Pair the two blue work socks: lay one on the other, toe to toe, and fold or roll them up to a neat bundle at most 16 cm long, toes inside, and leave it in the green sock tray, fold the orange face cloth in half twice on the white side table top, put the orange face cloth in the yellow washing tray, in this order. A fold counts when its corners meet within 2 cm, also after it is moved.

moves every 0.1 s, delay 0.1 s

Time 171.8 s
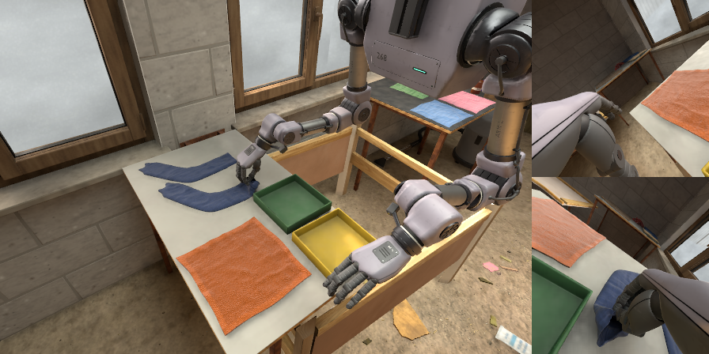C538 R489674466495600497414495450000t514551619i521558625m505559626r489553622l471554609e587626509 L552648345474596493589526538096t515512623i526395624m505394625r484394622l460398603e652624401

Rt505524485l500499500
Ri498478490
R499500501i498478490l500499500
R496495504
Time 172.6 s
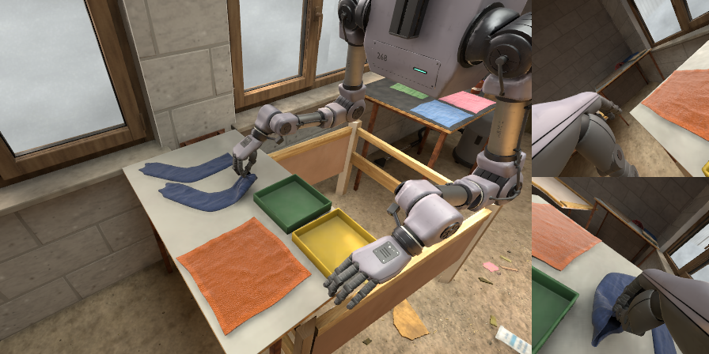C538 R484666472496600497416495447000t514551619i521556625m505558626r489550621l471552609e580625520 L552648345474596493589526538096t515512623i526395624m505394625r484394622l460398603e652624401

R474476533501495500500t506525484m500485493r500499500
R473484536500496500500
R472491538500496500500
R471496540500496500500
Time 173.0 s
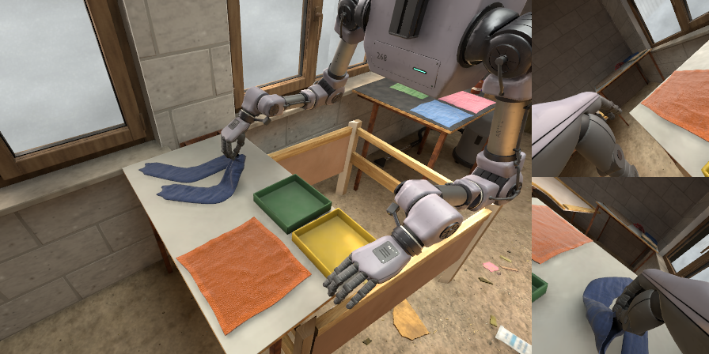C538 R474659485496600497419495442000t514551619i521556625m505558626r489550621l471551609e567619538 L552648345474596493589526538096t515512623i526395624m505394625r484394622l460398603e652624401

R471500539500497500500
R473505539500497500500
R477508538500497500500
R486515533500498500500
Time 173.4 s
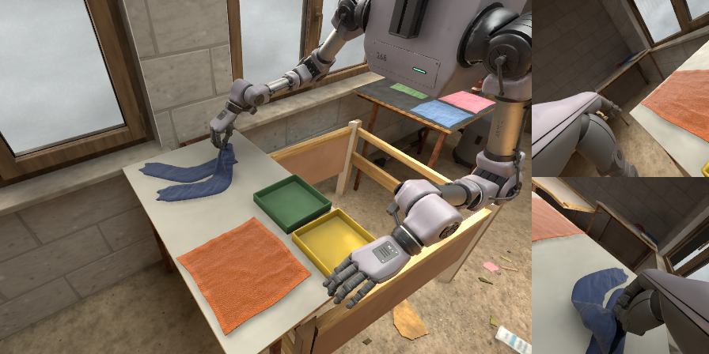C538 R461660504496600497422495437000t514551619i521556625m505558626r489549621l471551609e552601559 L552648345474596493589526538096t515512623i526395624m505394625r484394622l460398603e652624401

R497523525501499499500
R508529516502500498500
R514531510502500498500
R514529508502500499500
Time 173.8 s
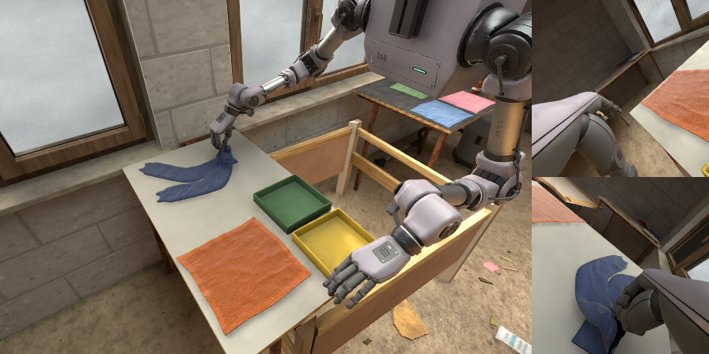C538 R462671512499600499423498436000t514551619i521556625m505558626r489549621l471551609e553602559 L552648345475596493589526538096t515512623i526395624m505394625r484394622l460398603e652624401

R513526508502500499500
R510521507
R508517506t506525485
R505511504t505519489i499482492m500488494r500503501l500502500
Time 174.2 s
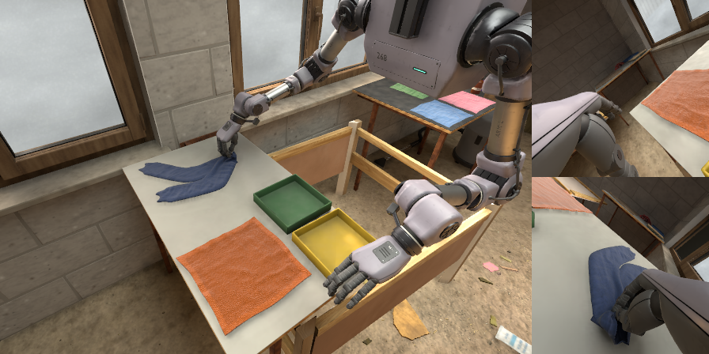C538 R467680515500600500423500436000t514551619i521556625m505558626r489549621l471551609e557605557 L552648345474596493589526538096t515512623i526395624m505394625r484394622l460398603e652624401

R503504502t503500499i500495497m500497497r499509501l499505500
Rt501482504i501507499m500505498r499511500l497514501
Rt501477505i501510500m500507499r499513500l498511500
Rt501475505i501510500m500507499l499506499
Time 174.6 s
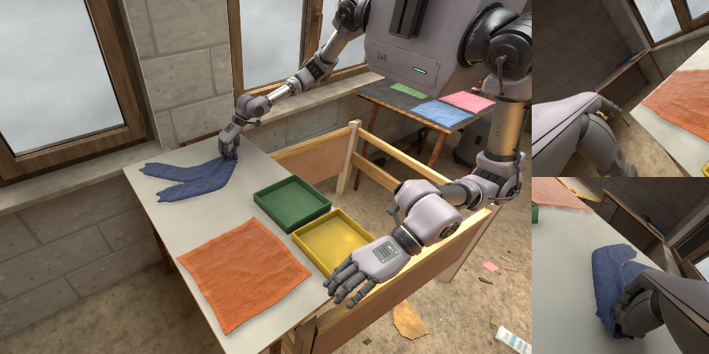C538 R468681516500600500423500436009t515538623i522561624m505562625r488561622l469562610e558605557 L552648345474596493589526538096t515512623i526395624m505394625r484394622l460398603e652624401

Rt500488502i500505501m500504501l499504499
Rt500497500m500501500
Ri500499500
Rt500502500i500499500m500499500
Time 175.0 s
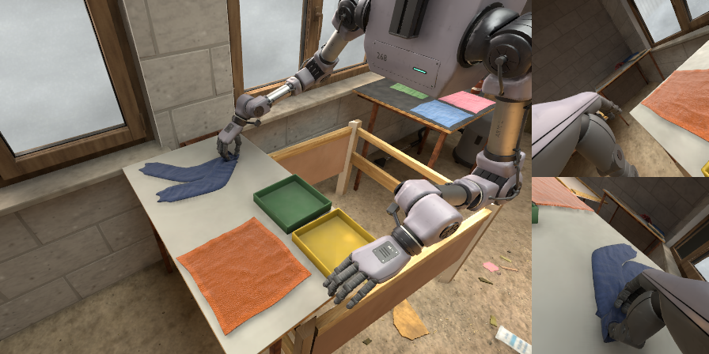C538 R468681516500600500423500436024t515527624i522566625m505566625r488566622l468566609e558605557 L552648345474596493589526538096t515512623i526395624m505394625r484394622l460398603e652624401

R500499500t500499500i500501500m500501500r500502500l500502500
R499492500t500496500i500505500m500505500r500505500l499505500 L500499499
R498483499500501500500t500492500i501508500m500508500r499508500l498508500 L499499499
R497472496500503499500t500490500i501510500m500510500r499510500l498510500 L498498499
R495464491500505499500t500489500i501511500m500511500r499511500l498511500 L497497498
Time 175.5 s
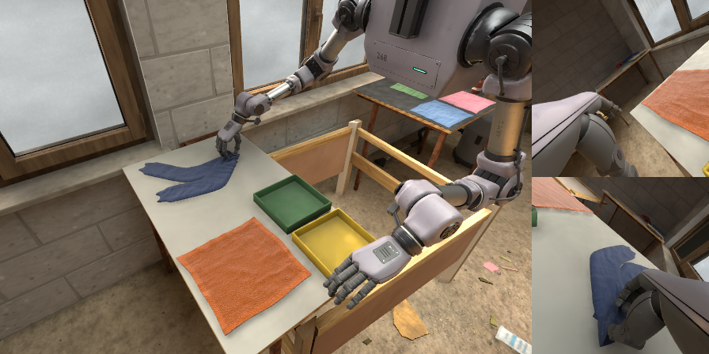C538 R467676515500600500422500437035t515522624i523572625m505572625r487572622l467573609e556601561 L552648345474596493589526538096t515512623i526395624m505394625r484394622l460398603e651624400

R490467479500506499500t500490500i501510500m500510500r499510500l499507500 L496496497499500501500
R485477465500508499500l499504500 L496495497
R482486455500509499500l499503500 L496494496499500501500
R481490452500510499500 L495493495499500501500
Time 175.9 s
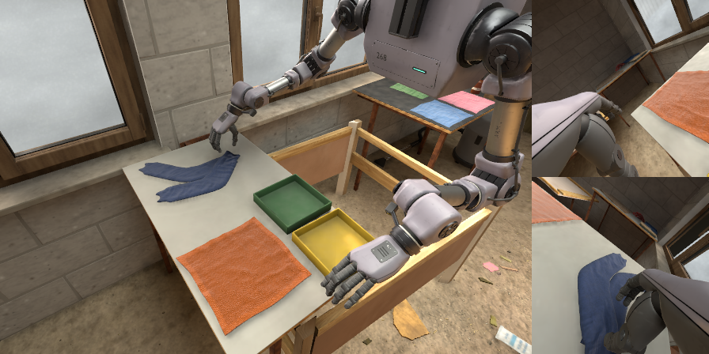C538 R462664505501600500416501446057t515511624i524583625m505583625r486583622l465582609e554608552 L550646344474596492588527538096t515512623i526395624m505394625r484394622l460398603e650624399

R480491452501510499500 L494493495499500501500
R481491453501510499500 L494492495499500501500
R481492453501509500500 L494493496499500501500
R481492453501509500500 L495493496
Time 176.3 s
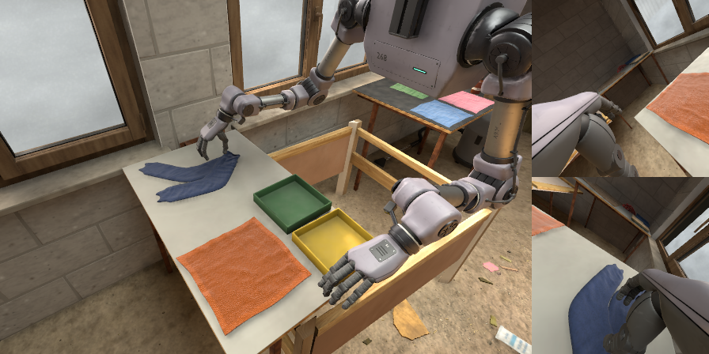C538 R454660485503600501409503459058t515511624i524583625m505583625r486583622l464584609e548621522 L548643342472596490588529538096t515512623i526395624m505394625r484394622l460398603e647625398

R481491452500510499500 L495494496499500501500
R481491452500510499500 L495494496
R481492454501510499500 L496496498
R482492456501509499500 L497496498500501501500
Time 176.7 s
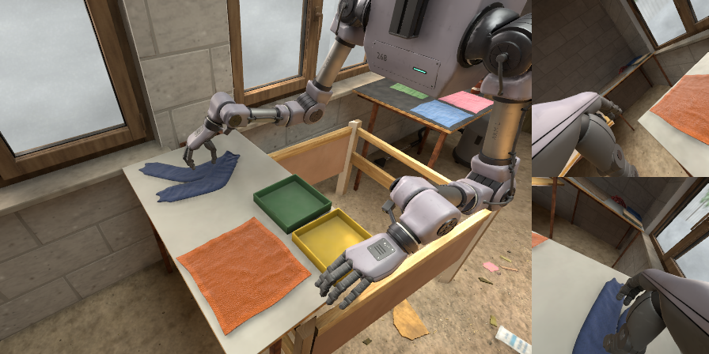C538 R446657465504600500404504472058t515511624i524583625m505583625r486583622l464584609e541621496 L545640340471595489588531537096t515512623i526395624m505394625r484394622l460398603e645625396

R485493463501507500500 L498497499
R490495474500505500500 L499498498
R494498486500503500500
L499500501
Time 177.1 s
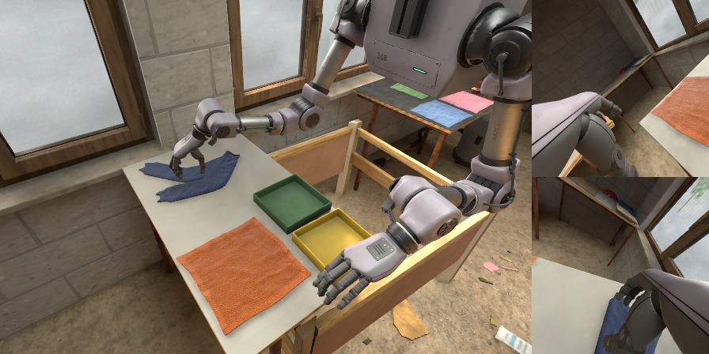C538 R441654451506600501402506481058t515511624i524583625m505583625r486583622l464584609e537617484 L545639339471595489588531536096t515512623i526395624m505394625r484394622l460398603e645625395

R500500500
L500500500
hold
hold
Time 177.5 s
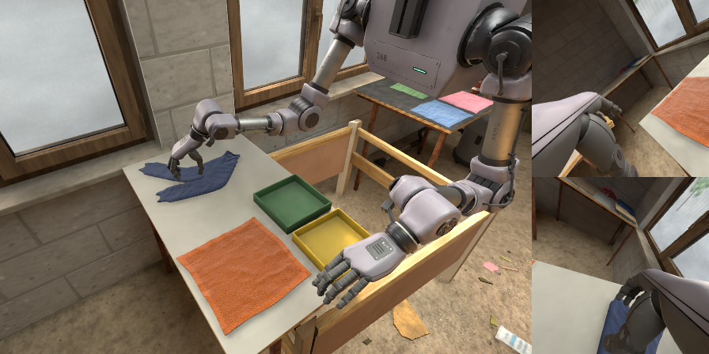C538 R440654450505600501402506482058t515511624i524583625m505583625r486583622l464584609e536617482 L544639340471595489588531536096t515512623i526395624m505394625r484394622l460398603e645625395

B500498501
B501489506
B504475513
B507460520
